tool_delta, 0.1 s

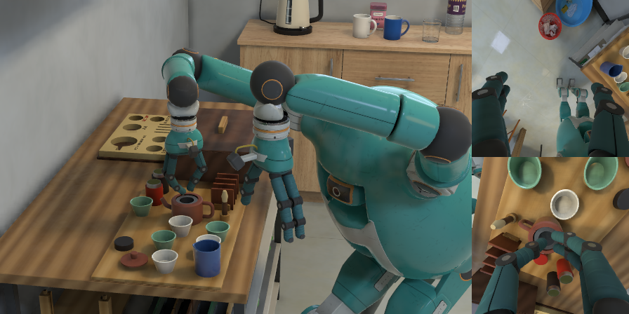R -117 772 1624, 0 100 0, -91 0 -41, 7, tips 0 -14 145, 12 10 146, -12 11 146. L 60 603 1159, 0 100 0, -52 0 85, 126, tips 0 75 145, 12 -74 147, -12 -74 147. Base. Camera 876, 0 39 92, 100 0 0

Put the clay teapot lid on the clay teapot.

R524530500500500500523t500490500i500513501m500512501 L500500500 B500500500
